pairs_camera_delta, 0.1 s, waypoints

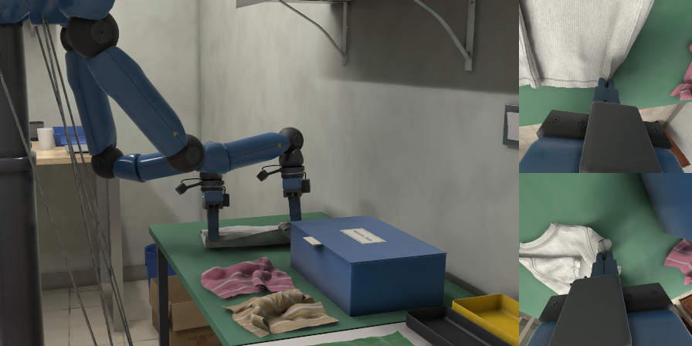R 101 133 1813, 8 99 8, -15 9 -99, 5. L -128 173 1817, 3 100 -2, 16 -2 -99, 4. Base. Camera 1334, 0 -98 -18

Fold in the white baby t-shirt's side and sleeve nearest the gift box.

R: position x=-8 y=-22 z=+38 rotation rx=-4.5 ry=-10.2 rz=-4.7 grip=+2 | L: position x=-3 y=-8 z=+16 rotation rx=-7.5 ry=+0.2 rz=-1.4 grip=-1 | base forward=+0 left=+1 turn_left=+0.0
